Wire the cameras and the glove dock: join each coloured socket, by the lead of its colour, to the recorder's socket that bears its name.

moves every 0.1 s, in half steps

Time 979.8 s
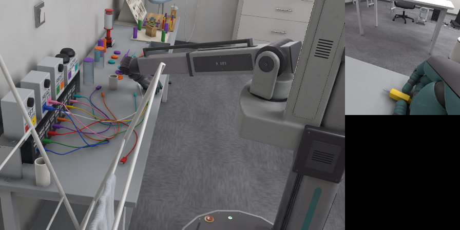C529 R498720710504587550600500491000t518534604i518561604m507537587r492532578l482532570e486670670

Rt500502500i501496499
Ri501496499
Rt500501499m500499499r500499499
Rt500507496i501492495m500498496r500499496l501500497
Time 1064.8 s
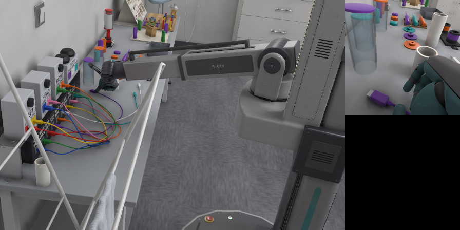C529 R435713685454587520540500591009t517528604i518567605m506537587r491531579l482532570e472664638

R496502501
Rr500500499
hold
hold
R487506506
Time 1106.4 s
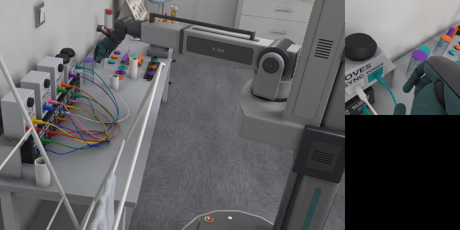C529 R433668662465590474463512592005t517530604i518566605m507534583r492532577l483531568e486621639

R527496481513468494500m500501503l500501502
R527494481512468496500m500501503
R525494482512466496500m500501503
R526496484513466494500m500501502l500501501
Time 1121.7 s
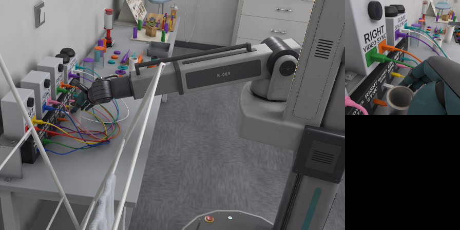C529 R425687590439579510509494599036t515521622i521573622m504571624r488567620l472569608e480646561

hold
R489500506500500498500
R475500510
R470502513
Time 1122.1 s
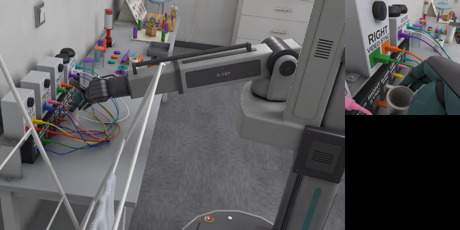C529 R422687591440579510509494599036t515521622i521573622m504571624r488567620l472569608e478646562

R470502513t500512498
R472504513500500498500
R474508513
R483516509
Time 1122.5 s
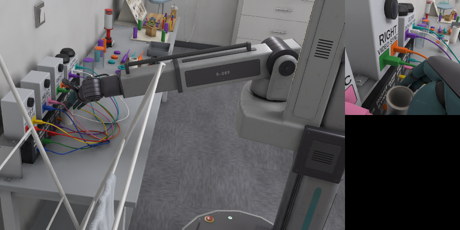C529 R417689594441580510509494599036t515521622i521573622m504571624r488567620l472569608e471647563

R494522503
R500524502
R500524502
R498524502
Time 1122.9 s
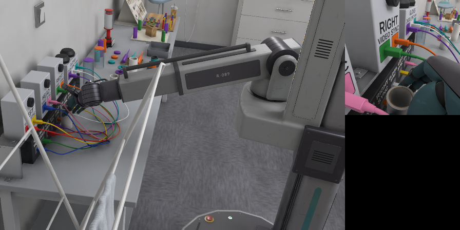C529 R416694594441580510509494599036t515521622i521573622m504571624r488567620l472569608e471651564

R498524502
R500522502
R500518502
R500514502
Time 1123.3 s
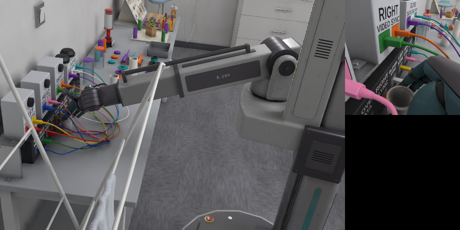C529 R416699594441580510509494599036t515521622i521573622m504571624r488567620l472569608e470655564

R500510502
R500506502
hold
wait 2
Rt500506499m500493498
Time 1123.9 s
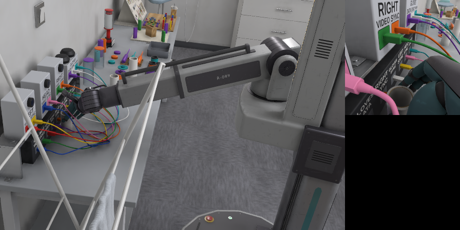C529 R416700594441580510509494599036t515521622i521573622m504571624r488567620l472569608e470656564

Rt500499500m500499500
Ri500501500m500501500r500501500l500501500
hold
Rt500500499i500502500m500501500r500502500l500502500
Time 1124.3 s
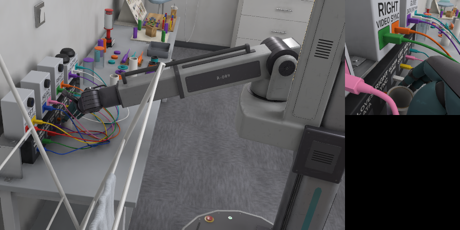C529 R416700594441580510509494599040t515519622i521574622m504573624r488568620l472569608e470656564

Rt500499500i500502500r500502500l500502500
Rt500496500i500505500m500505499r500506500l500505500
Rt500492500i500509500m500511498r500511500l501509499
Ri500511501m500512499r500514500l501512498
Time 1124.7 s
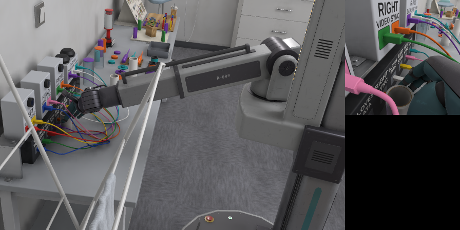C529 R416700594441580510509494599049t515515622i521579623m504578624r488574620l472574607e470656564

Ri500507500m500507499l500511498
Rt500499500i500502500m500502500
Ri500499500m500499500
Ri500498500
hold
Ri500499500
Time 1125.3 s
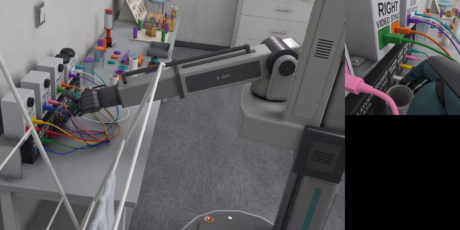C529 R416700594441580510509494599058t515511622i521584623m504584623r488584620l472585605e470656564

hold
R506494501
R520486497
R532478495
R537472494
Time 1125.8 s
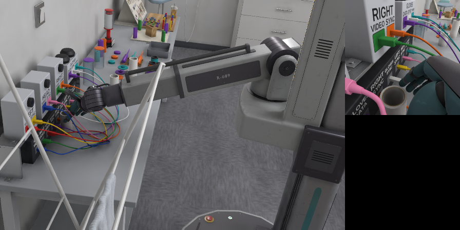C529 R420697593441580510509494599058t515511622i521584623m504584623r488584620l472585605e474654563

R543468491
R547464488
R556456485
R565446479
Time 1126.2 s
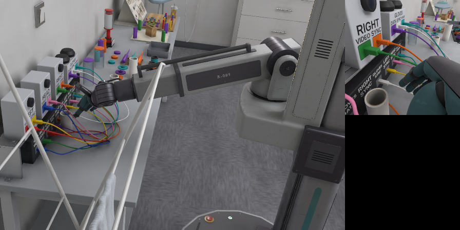C529 R429690590441580510508494599058t515511622i521584623m504584623r488584620l472585605e485647560

R569442466500502500500
R565448451
R552464433500504502500
R536482415501506504500
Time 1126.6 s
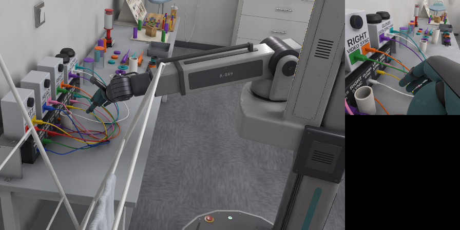C529 R443679581441580511510494599058t515511622i521584623m504584623r488584620l472585605e498637552

R520494403501506504500
R509500399501504504500
R499504399501504504500
R489506398501504504500
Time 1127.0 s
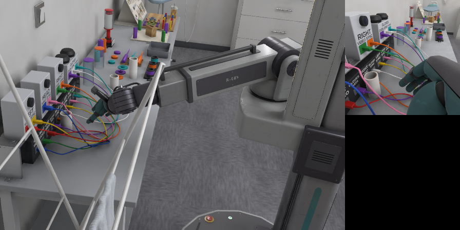C529 R447678558438577515514493599058t515511622i521584623m504584623r488584620l472585605e500638533

R475506401
R462508405
R455508410
R451508413498500500500
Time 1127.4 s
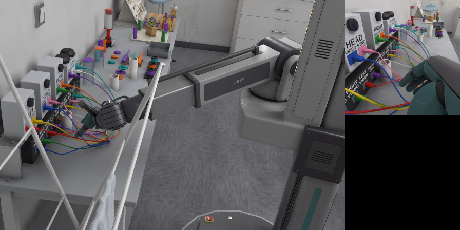C529 R440679537438577516516493598058t515511622i521584623m504584623r488584620l472585605e492640514

R455506424
R464506443
R478504465
hold
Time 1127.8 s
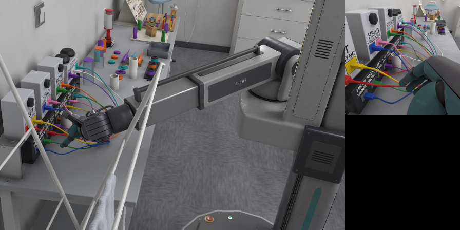C529 R433680524438576516516493598058t515511622i521584623m504584623r488584620l472585605e484641502

R498500500500500500500
hold
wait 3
R499500504
hold
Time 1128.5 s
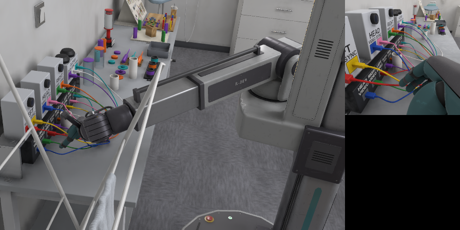C529 R433680524437576516516493598058t515511622i521584623m504584623r488584620l472585605e484642502

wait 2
Ri500501500m500499500
Rt500495500i499506499m500490498r500495499l500499500
Rt500488501i497513498m501472488r500480494l502486502
Rt500482500i495517496m502461476r502458478l505467495
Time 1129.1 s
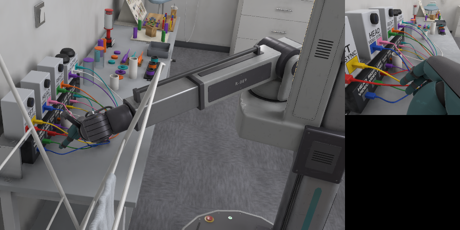C529 R433680524437576516516493598060t515506622i520590622m504573620r488577618l472582606e483642502

Rt500484499i495514496m502465469r503455463l508455479
Rt500490499m502479476r504471468l507464470
Ri499503499r502488479l505480473
Rm500497494l503493482
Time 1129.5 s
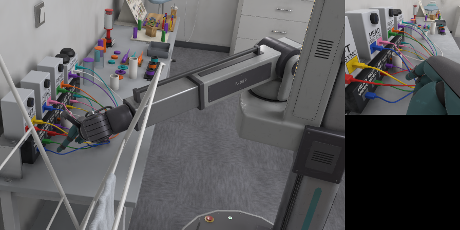C529 R433680524437576516516493598065t515491622i515603619m506538591r491534584l479537584e483642502

Rl502498494
Rt500504500i500497501r500499498l502499495
Rt500508500i500494502r500499498
Rt500510500i500491503
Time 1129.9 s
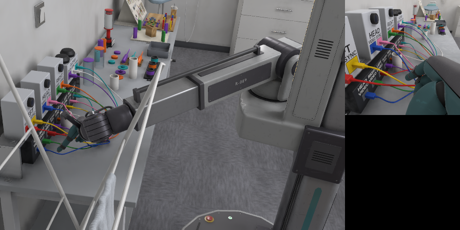C529 R433680524437576516516493598060t515494622i515601619m506536587r491532579l481532571e483642502

Rt500510500i500490503
Rt500510495i499490498
Rt500512488i499489491
Rt500510488i500489486
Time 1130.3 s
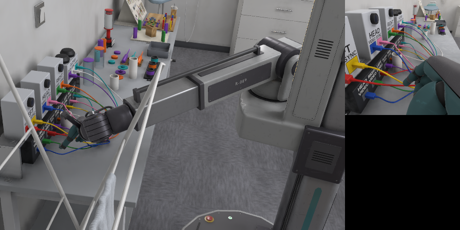C529 R433680524437576516516493598039t515508617i515587619m506536587r491532578l482532571e483642502

Rt501509489i502490486
Rt501508493i502490491
Rt502509494i502490496
Rt501510497i501491499
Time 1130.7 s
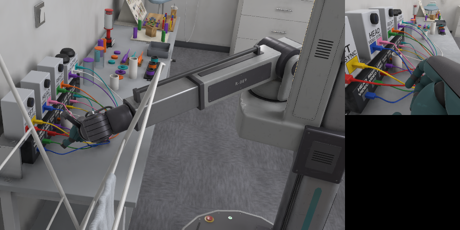C529 R433680524437576516516493598021t516519606i517574605m506536587r491532578l482532571e483642502

Rt501504498i501495500
Rt500504499i500496500
Rt500503500
Rt500503500
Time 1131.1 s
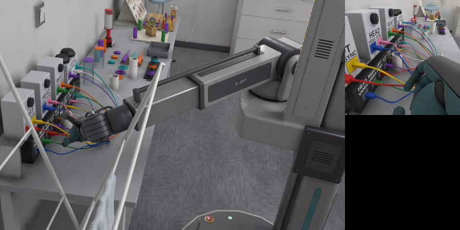C529 R433680524437576516516493598012t517526604i517568605m506536587r491532578l482532571e483642502

Rt500501500i500497499
Rt501506497i502491496m501499496r500499496l501499497
Rt500501500i500499500m501500500r500500499l501500500
Rm500500501
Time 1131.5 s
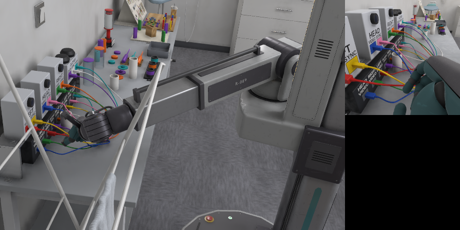C529 R433680524437576516516493598004t518530603i519563603m507536585r491531576l482532569e483642502

Ri499505502
Rr500500501
hold
hold
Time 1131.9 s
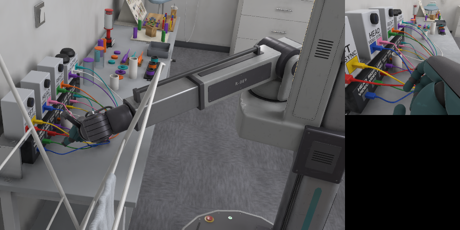C529 R433680524437576516516493598009t517528604i518567605m506536587r491531578l482532570e483642502

R493520505
R487542508
R481558509
R480566512
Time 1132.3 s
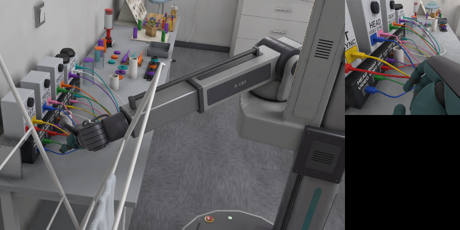C529 R430690525437576516516493598009t517528604i518567605m506536587r491531578l482532570e481648503

R476568516
R473562519500498500500
R467548524
R465536530
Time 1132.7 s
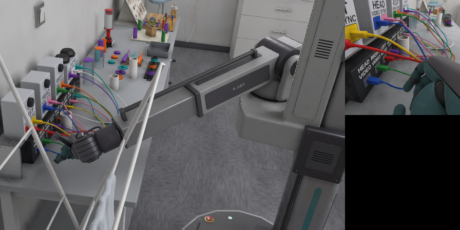C529 R424702530437576516516493598009t517528604i518567605m506536587r491531578l482532570e476660505

R463524535
R462518537
R464514537
R466510536
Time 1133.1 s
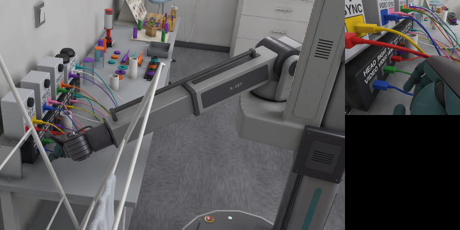C529 R416706537437576516516493598009t517528604i518567605m506536587r491531578l482532570e468664511

R471506535
R477504534
R483502533
R485502529
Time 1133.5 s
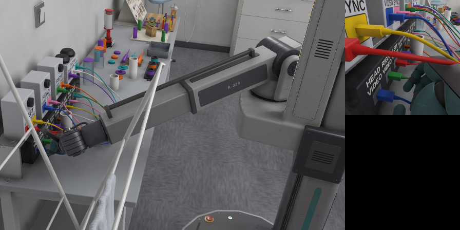C529 R412707543437576516516493599009t517528604i518567605m506536587r491531578l482532570e464665517

R491500520
R497500509
hold
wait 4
R500498500
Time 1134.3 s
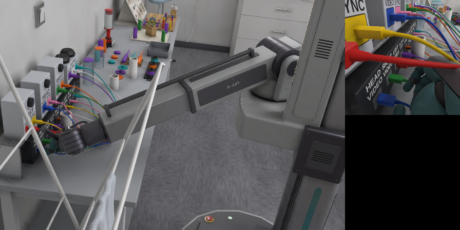C529 R411707545437576516516493599009t517528604i518567605m506536587r491531578l482532570e463665519

hold
hold
R498500502
R498502502
R497510505
